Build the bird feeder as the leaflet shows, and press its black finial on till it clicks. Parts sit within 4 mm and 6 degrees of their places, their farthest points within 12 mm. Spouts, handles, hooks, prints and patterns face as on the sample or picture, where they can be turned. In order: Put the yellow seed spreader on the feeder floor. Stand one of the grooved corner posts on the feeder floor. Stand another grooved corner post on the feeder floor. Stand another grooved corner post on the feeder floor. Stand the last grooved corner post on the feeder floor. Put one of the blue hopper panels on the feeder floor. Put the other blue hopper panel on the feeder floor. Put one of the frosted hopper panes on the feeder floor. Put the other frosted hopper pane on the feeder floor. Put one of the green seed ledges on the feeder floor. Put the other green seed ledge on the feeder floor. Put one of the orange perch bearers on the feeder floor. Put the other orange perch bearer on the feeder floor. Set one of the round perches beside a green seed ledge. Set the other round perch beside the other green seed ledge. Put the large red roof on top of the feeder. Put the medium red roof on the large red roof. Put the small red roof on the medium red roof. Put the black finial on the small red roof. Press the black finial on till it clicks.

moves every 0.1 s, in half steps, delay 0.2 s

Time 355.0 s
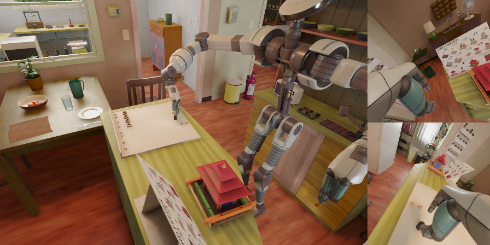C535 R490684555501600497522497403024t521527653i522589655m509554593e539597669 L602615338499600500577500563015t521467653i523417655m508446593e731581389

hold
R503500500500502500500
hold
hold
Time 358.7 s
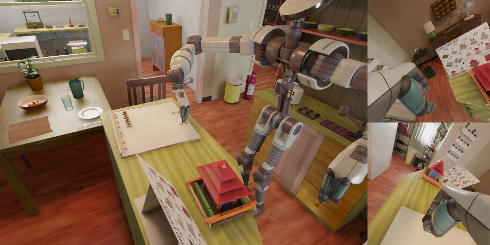C535 R505668508500600498524498403008t521539653i523579655m509556579e521597641 L602616338500600500577500563015t521467653i523417655m508446593e731581389

R535466399498498499500e468492416
R535466399e471492411
R534468401e474492411
R534466401e478488409
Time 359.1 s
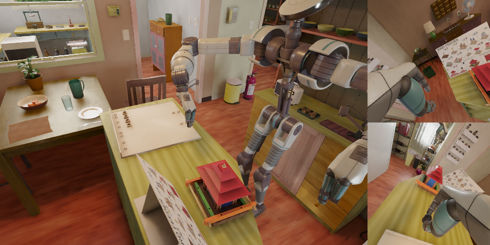C535 R513662486501600498525498403008t521539653i523579655m509556579e513596622 L602616338500600500577500563015t521467653i523417655m508446593e731581389

R537470400499498502500e483488405
R534466398e487486403
R534466398e490486403
R534470401e494486401
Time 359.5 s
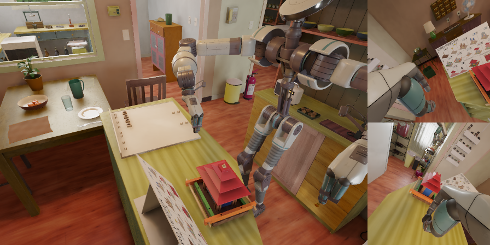C535 R520653461500600498525498403008t521539653i523579655m509556579e509593601 L602616338500600500577500563015t521467653i523417655m508446593e731581389

R534466401499498502500e498484402
R534464401e504482401
R537470400498498499500e510486400
R535468399e514484401
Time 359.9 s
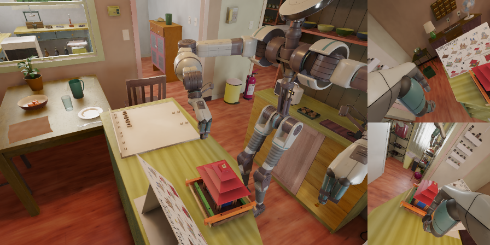C535 R527647441500600498526498404008t521539653i523579655m509556579e509589579 L602616338500600500577500563015t521467653i523417655m508446593e731581389

R535466399e520482400
R534468401499500502500e524484401
R534466401e528482401
R534470401499498502500e534484401
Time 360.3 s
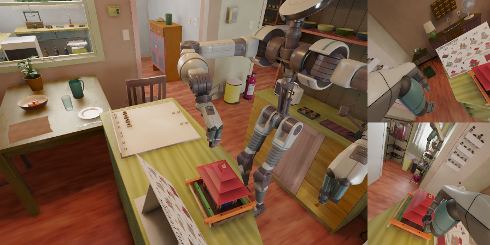C535 R535639416501600498527498404008t521539653i523579655m509556579e513586557 L602616338500600500577500563015t521467653i523417655m508446593e731581389

R532476404e538488406
R529486414e539494417
R519508447e525506449
R507524478t502515495e510514480
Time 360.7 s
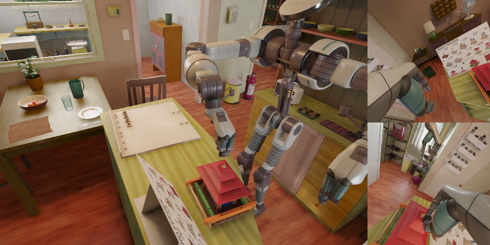C535 R541635398501600498528498404008t521539653i523579655m509556579e521583536 L602616337500600500577500563015t521467653i523417655m508446593e731581389

R498524499e501514498
Re499504502
R499498502
hold
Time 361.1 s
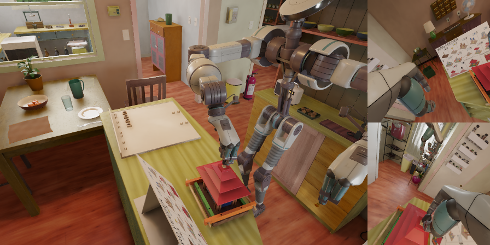C535 R542638396500600497528497404008t522539653i523579655m509556579e523585533 L601615338500600500577500563015t521467653i523417655m508446593e731581389

hold
hold
R498500499
hold
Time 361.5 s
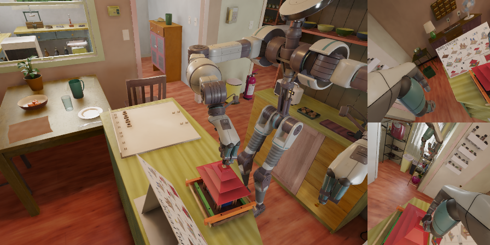C535 R542638395500600497528497404008t522539653i523579655m509556579e522585533 L602616337500600500577500563015t521467653i523417655m508446593e731581389

hold
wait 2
Rt502514496m499497499
hold
Rm499497500
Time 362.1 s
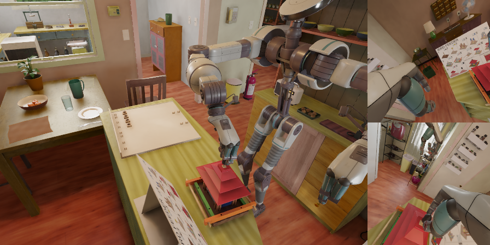C535 R542638395500600497528497404008t522539653i523579655m509556579e523585533 L602616338500600500577500563015t521467653i523417655m508446593e731581389

Rm499498501
Rm500498501
Rm500498501
hold
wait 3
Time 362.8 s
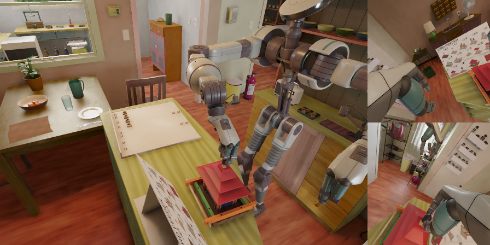C535 R542638395500600497528497404005t522539653i523579655m508551579e523585533 L602616338500600500577500563015t521467653i523417655m508446593e731581389

hold
hold
R502500501
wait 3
R499502502498500499500
R499502502497500498500
R498504503495500496500
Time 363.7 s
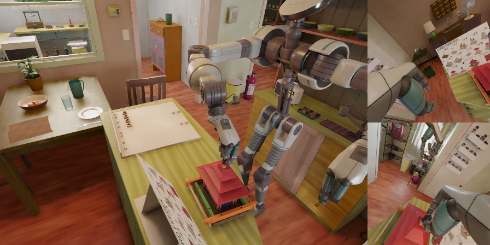C535 R542639396500600497528497404005t522539653i523579655m508551579e522585534 L602616338500600500577500563015t521467653i523417655m508446593e731581389

R498504503495500496500
R498506503495500496500
R500508503
R502512501
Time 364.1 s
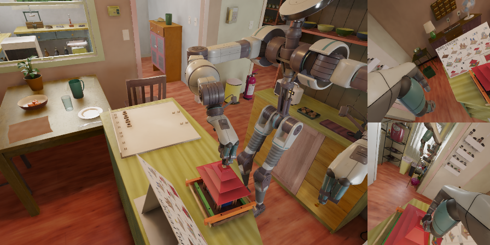C535 R542640396503600493528492404005t522539653i523579655m508551579e521588536 L602616338500600500577500563015t521467653i523417655m508446593e731581389

R501512498
R501512498
R500510500
R500508500
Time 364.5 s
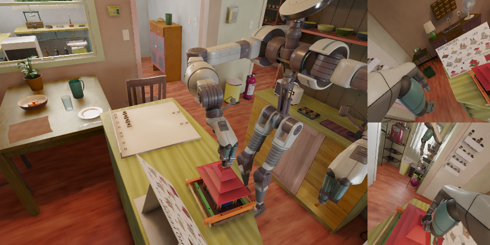C535 R542642396503600493528492404005t522539653i523579655m508551579e521590536 L602616337500600500577500563015t521467653i523417655m508446593e731581389

hold
hold
hold
R502500501499500502500t501509498i502490498
R502502501t500502500i500498500
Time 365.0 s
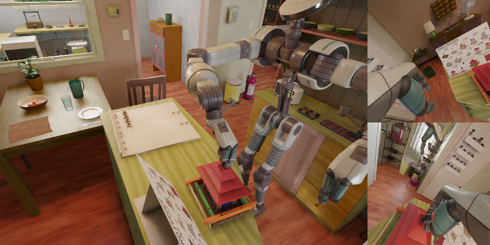C535 R542643396503600493528492404005t522539653i523579655m508551579e521591536 L602616338500600500577500563015t521467653i523417655m508446593e731581389

Rt500499500i500501500
hold
Rt500499500
Ri500501500
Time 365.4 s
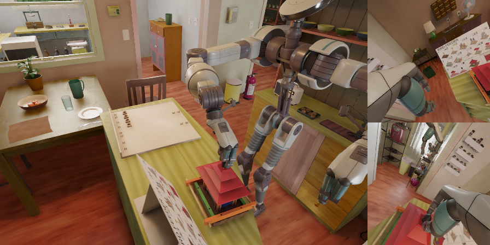C535 R542643396502600492528492404008t522537653i523581655m508551579e521591536 L602616338500600500577500563015t521467653i523417655m508446593e731581389

Rt500497500i499503500
hold
Rt500495500i499504500m500501504
Rt500496500i500502500m501502508
Rm501502509
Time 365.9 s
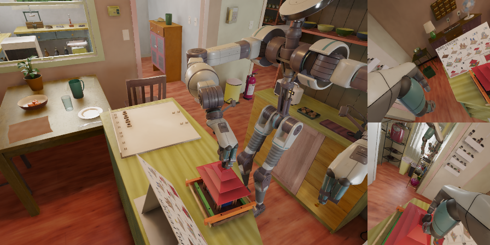C535 R542643396502600492528492404014t521533653i522585655m508551582e521591536 L602616338500600500577500563015t521467653i523417655m508446593e731581389

Rt500498500m500503507
Rm500502505
Rm500500503
Rm500500503
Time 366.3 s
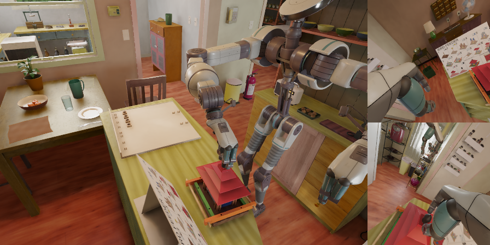C535 R542643396502600492528492404018t521531653i523586655m508554590e521591536 L602616338500600500577500563015t521467653i523417655m508446593e731581389

Rm500501502
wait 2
R498484499502500501500
R498468499503500502500e502470491
R501464496509500504500
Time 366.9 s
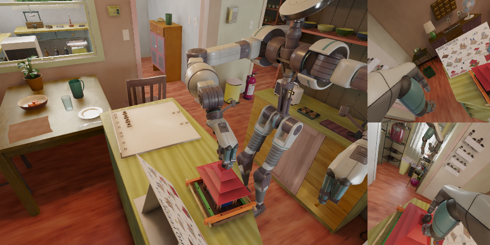C535 R542643396502600493528492404019t521531653i523586655m509554593e521590536 L602616338500600500577500563015t521467653i523417655m508446593e731581389

R504476495516500505500
R502490497
hold
hold
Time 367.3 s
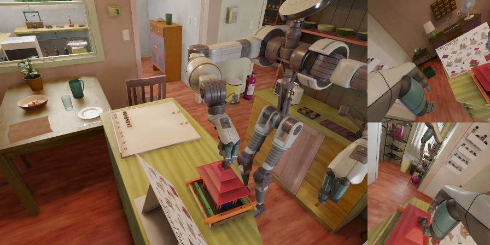C535 R542637396500600500528500404019t521531653i523586655m509554593e523583532 L602616338500600500577500563015t521467653i523417655m508446593e731581389

hold
hold
hold
R501500498t500503500i500496500
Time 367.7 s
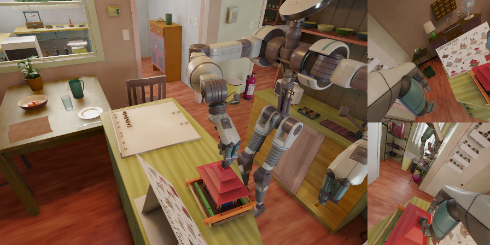C535 R542637396500600501528501404019t521531653i523586655m509554593e523583532 L602616338500600500577500563015t521467653i523417655m508446593e731581389

Rt500507500i501492500
Rt500510500i501489500
Rt500511500i501489500
Rt500509500i501494500
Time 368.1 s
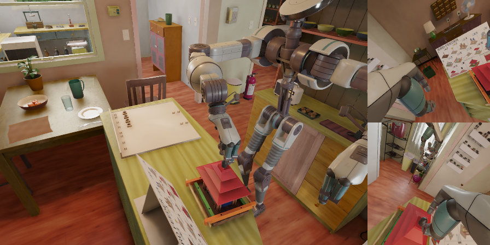C535 R542637396500600501528501404012t521535653i523580655m509554593e523583532 L602616337500600500577500563015t521467653i523417655m508446593e731581389

Rt500503500i501496500
Rt500499500
Rt500502499i500494499m500500499
Rt500501500i500499500m500499500
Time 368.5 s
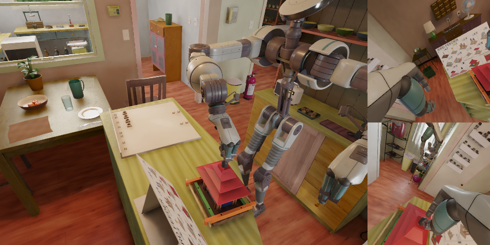C535 R542637396500600500528501404000t521543653i525571655m509555593e523583532 L602616338500600500577500563015t521467653i523417655m508446593e731581389

Rt500501500i500499500m500499500
Rt500501500i500502500m500500501
Rt500501500
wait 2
R500504500
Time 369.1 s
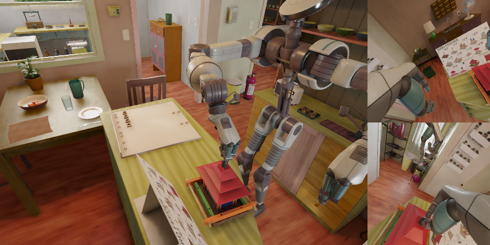C535 R542637396500600500528501404000t522545653i525570655m509554593e523583532 L602616338500600500577500563015t521467653i523417655m508446593e731581389

R500510500
R500514500
R500516500
R500516500
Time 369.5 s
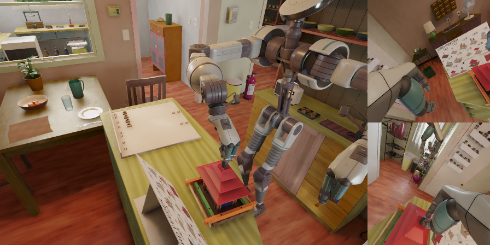C535 R542639396500600500528501404000t522545653i525570655m509554593e523584532 L602616338500600500577500563015t521467653i523417655m508446593e731581389

R500520500
R500526500i500502501
R497528500i499502501
R499530502
